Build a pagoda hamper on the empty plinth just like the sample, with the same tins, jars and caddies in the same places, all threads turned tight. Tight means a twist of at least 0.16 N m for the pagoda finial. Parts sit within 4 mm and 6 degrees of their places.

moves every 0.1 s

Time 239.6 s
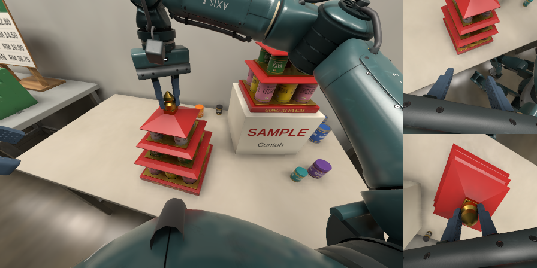C544 R479551330499600500406499467029e552513318 L434541282538587533564501423060e366534222 E490544

R501500501500553499500
R501500500500557500500e502487495
R501500500500558500500
R501500500500557499500
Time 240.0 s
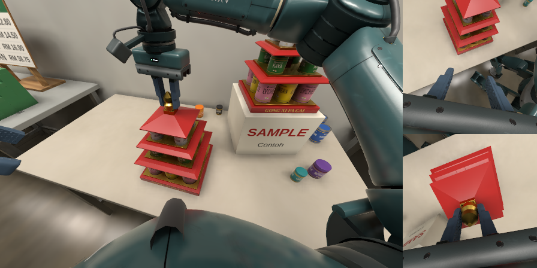C544 R479552330499600500411499546029e553509316 L434541282538587533564501423060e366534222 E490544

R500500500500558499500
R500500500500558500500
R500500500500557500500e500487493
R500500501500557500500
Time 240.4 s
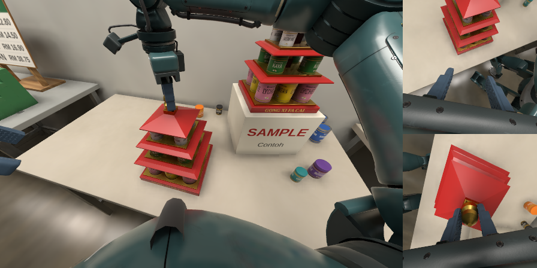C544 R480551330499600501475499597029e553504314 L434541282538587533564501423060e366534222 E490544

R500500501500557500500
R500500501500557500500
R500500501500558500500
R500500501500558500500e497486491
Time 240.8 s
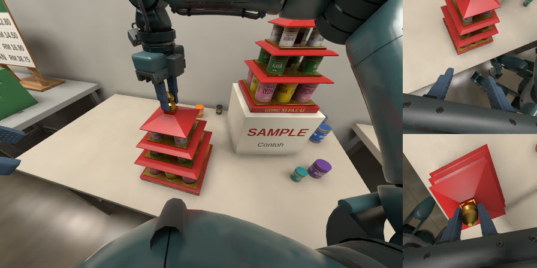C544 R480551330499600501554500584029e553500311 L434541282538587533564501423060e366534222 E490544

R500500502500557500500
R500500502500557500500
R500500502500558500500
R500500502500558500500e495485488
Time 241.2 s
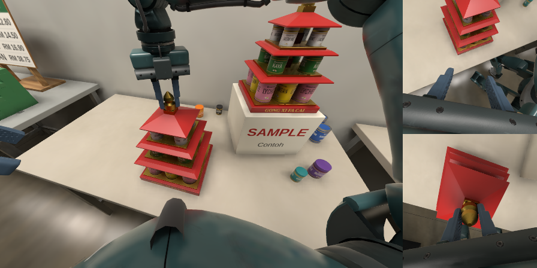C544 R479551330499600500599500517029e552494307 L434541282538587533564501423060e366534222 E490544

R500500502500557500500
R500500502500558500500
R501500502500558500500
R500500501500559500500
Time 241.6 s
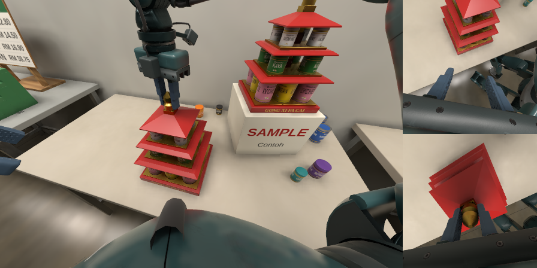C544 R480551330499600500580501440029e549489302 L434541282538587533564501423060e366534222 E490544

R500500500500557499500
R499500499500550500500e490487485
R499500500500540500500
R499500501500531500500
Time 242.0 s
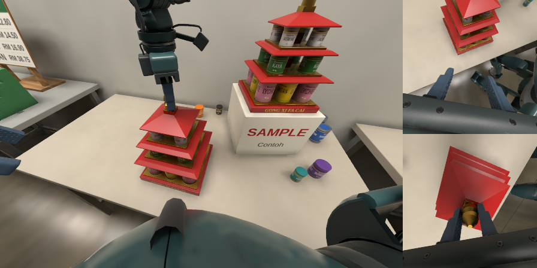C544 R480551330499600501527501404029e546484297 L434541282538587533564501423060e366534222 E490544

R499500501500523500500
R499500501500517500500
R499500501500512500500
R499500501500508500500
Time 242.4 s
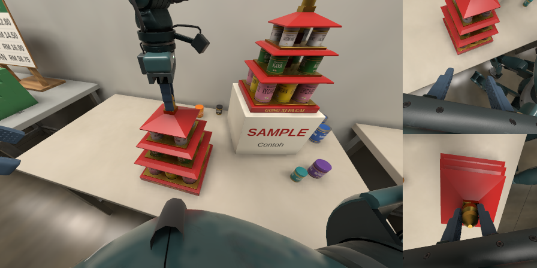C544 R480551330500600500507500400029e545482295 L434541282538587533564501423060e366534222 E490544

R499500501500506500500
R499500502500504500500
hold
hold
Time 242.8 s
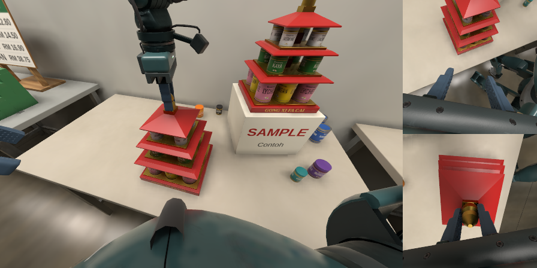C544 R480551330500600500503500400028e544482295 L434541282538587533564501423060e366534222 E490544

R500500502500501501513
hold
R500500500500501500500
hold
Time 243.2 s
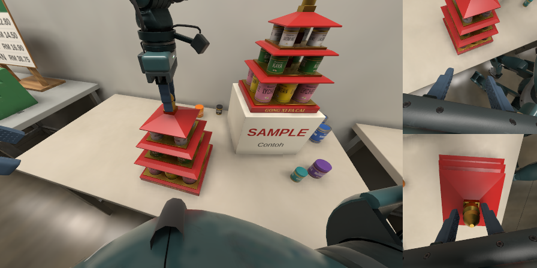C544 R480551330499600500502500400041e545482294 L434541282538587533564501423060e366534222 E490544

R500495499
R500487500500499500500
R500478500
R500474500500499499500
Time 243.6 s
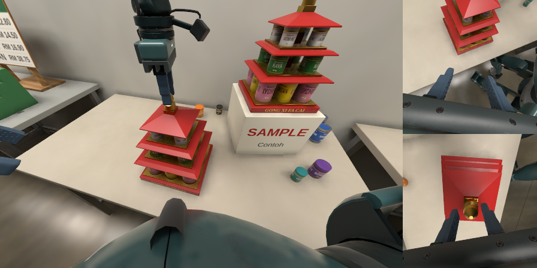C544 R480545330499600500503500400041e545481293 L434541282538587533564501423060e366534222 E490544

R503475500
R509480501
R520486504
R533490506
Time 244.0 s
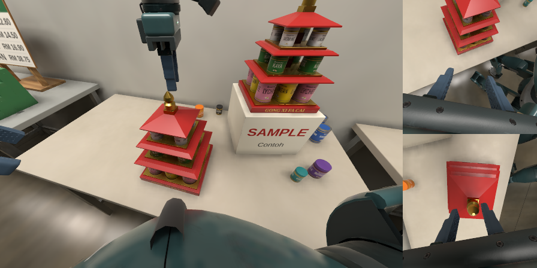C544 R485537331500600500503500400041e548479292 L434541282538587533564501423060e366534222 E490544

R543493508
R550496509
R552499509e548505502
R552502509500500500500e551512505
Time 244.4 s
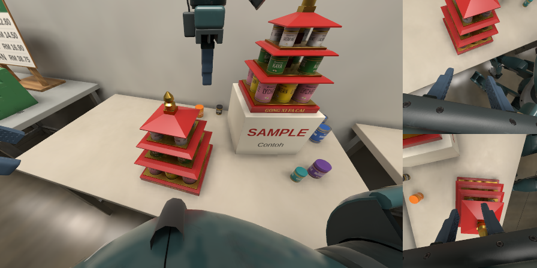C544 R506536335500600500503500400041e565479291 L434541282538587533564501423060e366534222 E490544

R550505509e547515504
R547507508e541513499
R539509507e533512499
R530511505e528515502
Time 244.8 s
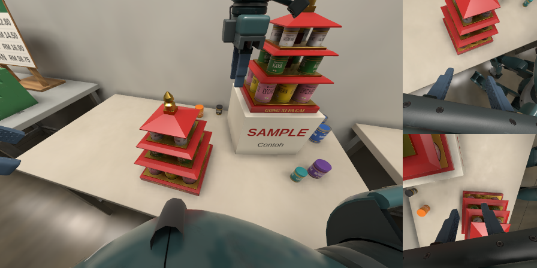C544 R525539338500600500503500400041e583485292 L434541282538587533564501423060e366534222 E490544

R521512504e521514503
R512511502500500500500e512509502
R504507501
hold
